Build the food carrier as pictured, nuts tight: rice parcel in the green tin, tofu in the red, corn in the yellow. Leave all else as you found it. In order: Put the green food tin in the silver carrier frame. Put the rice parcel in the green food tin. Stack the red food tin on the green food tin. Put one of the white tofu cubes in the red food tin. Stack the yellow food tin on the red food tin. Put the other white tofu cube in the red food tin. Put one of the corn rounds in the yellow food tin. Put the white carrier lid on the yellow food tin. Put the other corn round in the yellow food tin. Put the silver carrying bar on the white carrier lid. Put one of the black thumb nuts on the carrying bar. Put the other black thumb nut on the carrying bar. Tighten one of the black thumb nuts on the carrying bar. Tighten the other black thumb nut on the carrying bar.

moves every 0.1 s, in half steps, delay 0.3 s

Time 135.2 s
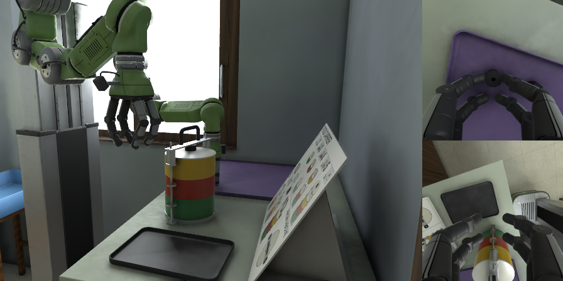C511 R462533427500600500415499552032t519476647i518524647m482524646r482476646e406492475 L506590531500600500501500600022t518520646i518481646m482489643r482510643e440523572

L514398465500524500500t500492497
L531392433500546500500
L543396408500564500500
L546398394501574501500
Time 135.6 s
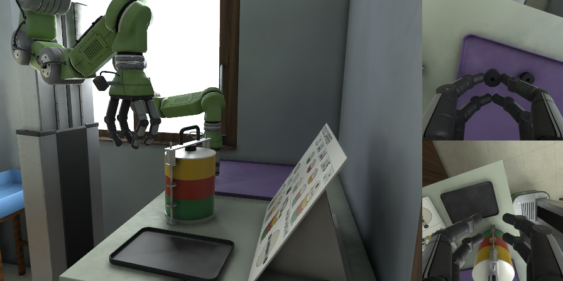C511 R462533427500600500415499552032t519476647i518524647m482524646r482476646e406492475 L506581530500600500504500600022t518518646i518480647m482492643r482507643e441522571

L546400391501576501500
L538404394499574501500
L528410398497572500500
L506428407499568499500
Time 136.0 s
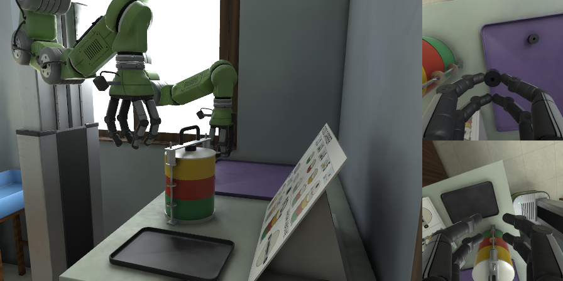C511 R462533427500600500415499552032t519476647i518524647m482524646r482476646e406492474 L515557510500600501549500587022t518519646i518481647m482492643r482507643e454514559

L483446412499566499500
L454458404499572501500
L432462389497582500500
L418466380499588499500
